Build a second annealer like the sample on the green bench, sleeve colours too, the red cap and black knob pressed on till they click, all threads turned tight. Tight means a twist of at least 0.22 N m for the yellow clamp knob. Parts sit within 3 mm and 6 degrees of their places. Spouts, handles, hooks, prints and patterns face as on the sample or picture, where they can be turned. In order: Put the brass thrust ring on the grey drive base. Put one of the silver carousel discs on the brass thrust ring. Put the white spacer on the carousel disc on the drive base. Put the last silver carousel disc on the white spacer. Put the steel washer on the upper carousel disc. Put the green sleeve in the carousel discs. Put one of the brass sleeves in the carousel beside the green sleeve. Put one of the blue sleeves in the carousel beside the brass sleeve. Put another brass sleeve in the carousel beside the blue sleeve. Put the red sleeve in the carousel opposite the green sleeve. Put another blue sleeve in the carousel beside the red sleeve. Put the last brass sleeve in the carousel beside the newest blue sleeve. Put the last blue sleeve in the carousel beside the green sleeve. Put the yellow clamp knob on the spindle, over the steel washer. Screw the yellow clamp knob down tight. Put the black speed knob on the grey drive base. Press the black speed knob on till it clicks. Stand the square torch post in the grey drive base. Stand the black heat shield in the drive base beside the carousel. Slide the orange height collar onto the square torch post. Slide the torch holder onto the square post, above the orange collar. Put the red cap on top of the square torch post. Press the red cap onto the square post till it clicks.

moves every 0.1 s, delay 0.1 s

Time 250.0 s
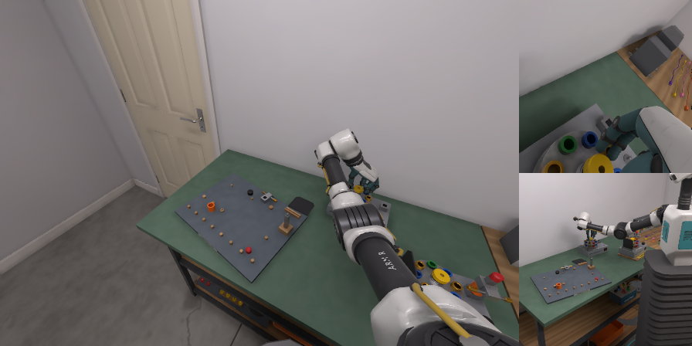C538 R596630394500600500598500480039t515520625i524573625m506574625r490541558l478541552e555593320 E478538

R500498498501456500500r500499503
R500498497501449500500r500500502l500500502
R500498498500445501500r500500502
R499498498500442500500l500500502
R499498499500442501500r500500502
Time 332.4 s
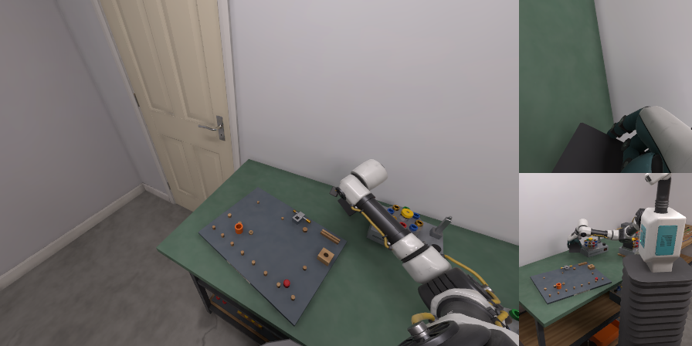C538 R590636384541591495487512598058t516498625i515598626m507545563r490543556l478541551e591605287 E478538

R509492498502512483500
R510493497501513483500
R511493497501513483500
R511494496500513483500
R512494495500513482500
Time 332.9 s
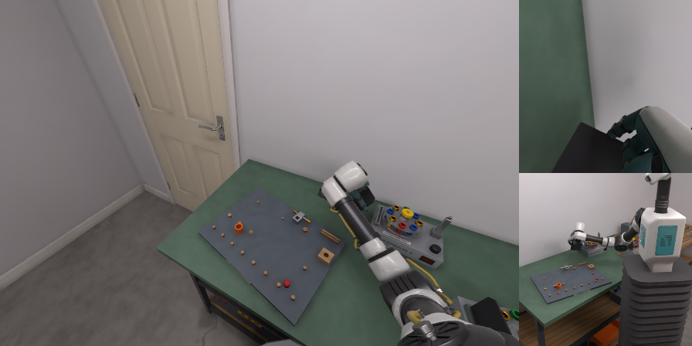C538 R595634383560579487508510599058t516498625i515598626m507545563r490543556l478541551e577614291 E478538

R512494494500513482500
R513494493500513483500t499521500
R513495492499513483500
R513495492498513483500
R514496492497513483500
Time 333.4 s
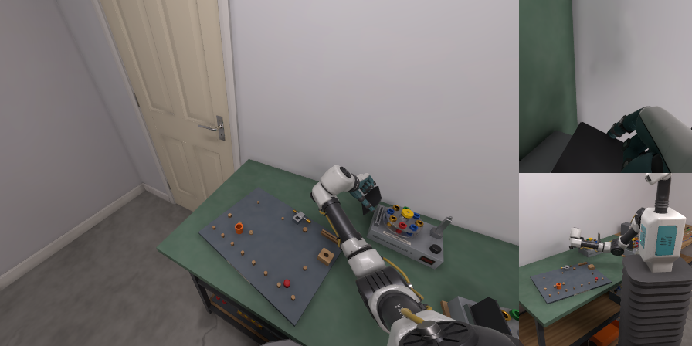C538 R602631380576559471533505594058t516499625i515598626m507545563r490543556l478541551e567617294 E478538

R514496492497513484500
R514498492496512486500
R513500492496510488500
R512501493496508491500
R509501493498505494500
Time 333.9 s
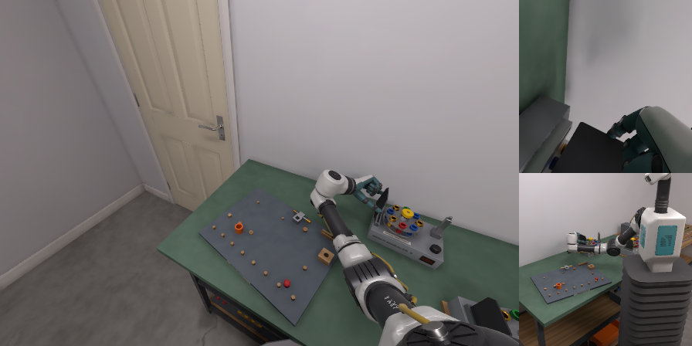C538 R608630376580539453550500586058t516499624i515598626m507545563r490543556l478541551e561615300 E478538

R505499496499503497500
hold
hold
R499498498
hold
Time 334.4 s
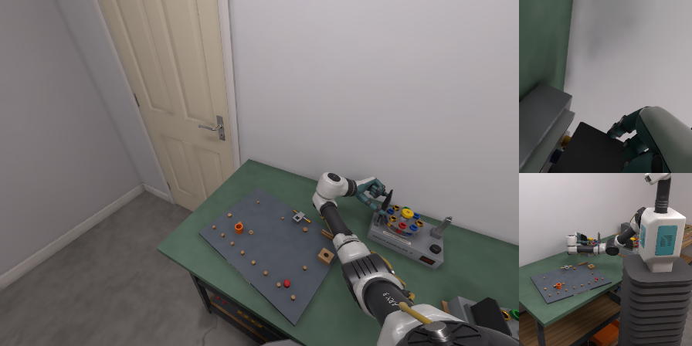C538 R612631375579531447556499583058t516499624i515598626m507545563r490543556l478541551e560614301 E478538

R499499498499500500500
R500500499
R499502499498500499500
R499502499498500499500
R499503499498500499500t498521501
R500503499
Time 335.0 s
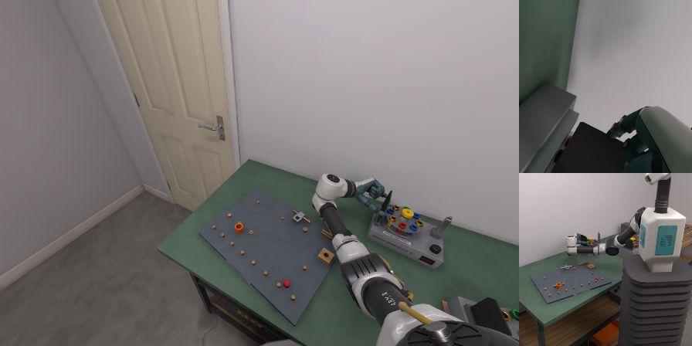C538 R612632374579530446556501583058t516499624i515598626m507545563r490543556l478541551e559614301 E478538

R500504499
R499504499500500500500
R499502499
R499501498
Rt504521501
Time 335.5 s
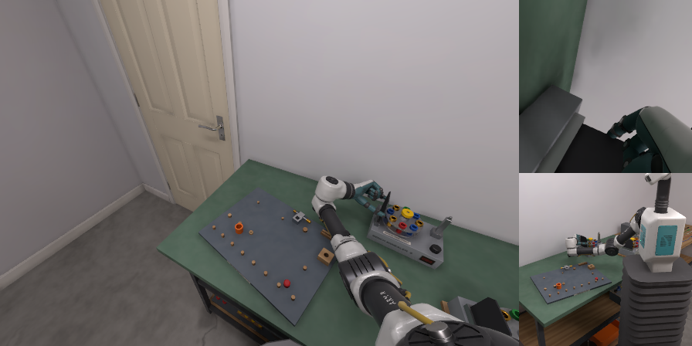C538 R612634375579529446556501583058t512499624i515598626m507545563r490543556l478541551e558614302 E478538

hold
hold
R500498498
R500496498
R500494498
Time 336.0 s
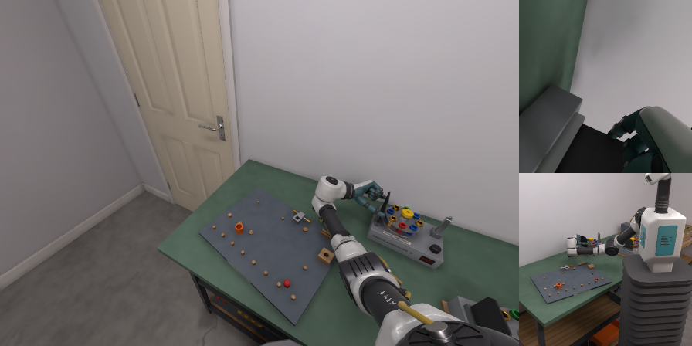C538 R612634375579529446556501583058t513498624i514598625m507545563r490543556l478541551e559614302 E478538

R500493499
R499493499
hold
hold
hold
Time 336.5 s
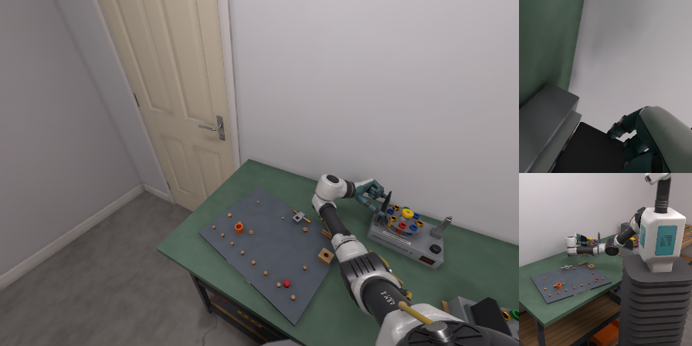C538 R612633375579529446556502583058t516498625i515598626m507545563r490543556l478541551e559614302 E478538

hold
R500499499
R501500499
R500501499
R500502499
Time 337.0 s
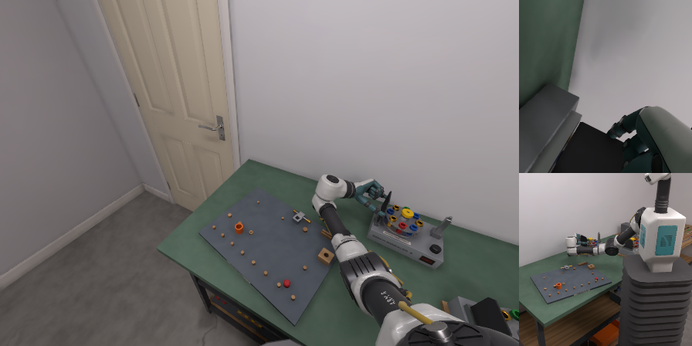C538 R612633375579529446556502583058t516498625i515598626m507545563r490543556l478541551e559614302 E478538

R499502499
R499502498
R499501498
hold
hold
